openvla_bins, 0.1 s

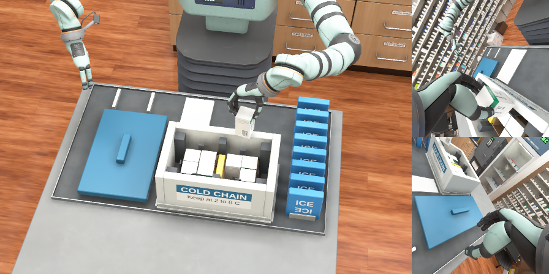R -339 -166 1943, 0 65 76, 28 73 -62, 48, tips 13 9 104, 18 69 105, 3 69 105. L 104 -64 1808, -6 75 66, 93 28 -23, 37, tips 12 -14 104, 18 -63 105, 3 -63 105. Base. Camera 1579, 0 -65 -76

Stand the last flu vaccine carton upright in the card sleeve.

128 128 128 128 128 128 151 128 128 128 128 128 128 128 128 128 121 142 119 128 121 121 69 128 128 128 128 128 128 128 128 128 128 128 128
